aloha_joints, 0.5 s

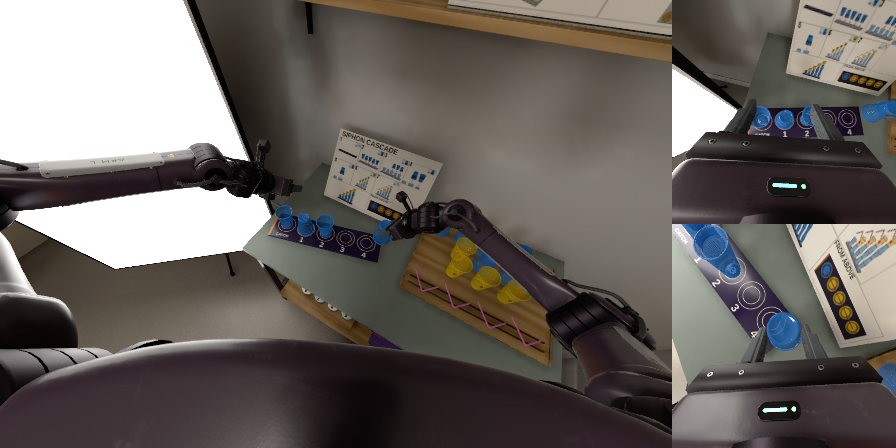R joints 36 38 -51 81 -48 -22 -129, 577 -134 900, 38 39 -84, 72 -69 0, 47. L joints 97 58 -117 107 -29 -23 -67, 605 205 1055, 65 -19 -73, -28 -96 0, 78. Torso joints 861. Base. Camera 128 7 1561, 56 5 -83, 9 -100 0
[1.686, 1.006, -2.041, 1.865, -0.510, -0.402, -1.177, 0.71, 0.625, 0.672, -0.886, 1.422, -0.837, -0.380, -2.243, 0.43, 0.861, 0.000, 0.000, 0.000]

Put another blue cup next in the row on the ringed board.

[1.837, 1.262, -1.973, 1.958, -0.629, -0.266, -1.282, 0.71, 0.652, 0.444, -0.964, 1.365, -0.772, -0.548, -2.219, 0.43, 0.863, 0.000, 0.000, 0.000]
